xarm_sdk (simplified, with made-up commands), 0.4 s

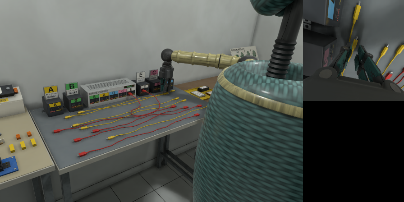R 596 -776 44, -1 -1 -100, -87 48 0, 19. Base. Camera 113 577 598, 36 -84 -41, -91 -42 6
arm.set_servo_cartesian([595.8, -775.6, 43.7, 179.8, -0.6, -119.0])
arm.set_gripper_position(144)
base.move(0.0, 0.0, 0.0)

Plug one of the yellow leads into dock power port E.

arm.set_servo_cartesian([596.5, -779.0, 21.0, 179.8, -0.6, -119.5])
